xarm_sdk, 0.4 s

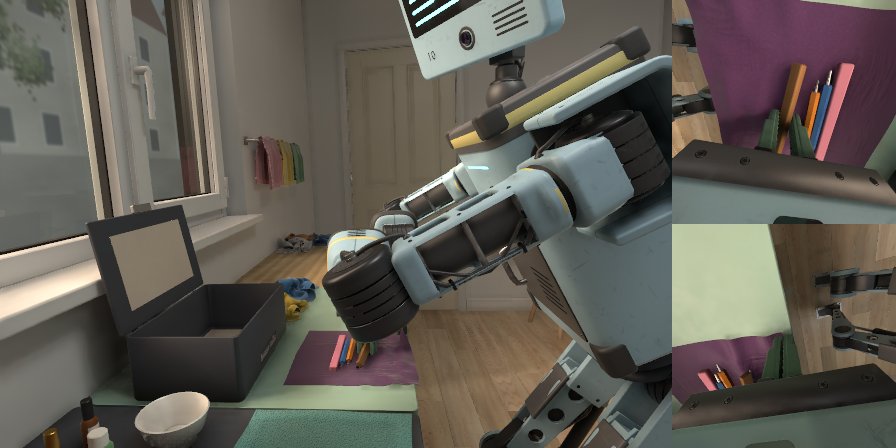R 313 -100 17, 0 0 -100, -100 -1 0, 2. L 387 -1 17, -1 0 -100, 99 -16 -1, 16. Base. Camera 332 792 389, 13 -98 -14, -99 -13 -5
right.set_servo_cartesian([313.0, -100.2, 16.6, -179.9, -0.2, -89.7])
right.set_gripper_position(13)
left.set_servo_cartesian([386.8, -1.1, 16.6, -179.5, -0.1, 80.6])
left.set_gripper_position(124)
base.move(0.0, 0.0, 0.0)

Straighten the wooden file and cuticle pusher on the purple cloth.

right.set_gripper_position(0)
left.set_servo_cartesian([386.7, -1.0, 16.5, -179.5, -0.2, 80.6])
left.set_gripper_position(70)
